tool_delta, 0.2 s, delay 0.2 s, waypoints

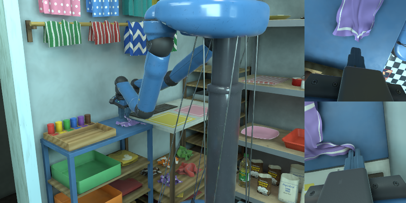R -182 571 1905, -30 92 -24, -73 -6 68, 2. L -195 518 1701, -5 98 18, 72 16 -68, 0. Base. Camera 1323, 0 24 97, 100 1 0

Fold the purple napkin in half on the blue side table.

R500500500501499500499 L458465501500500500500 B500500500
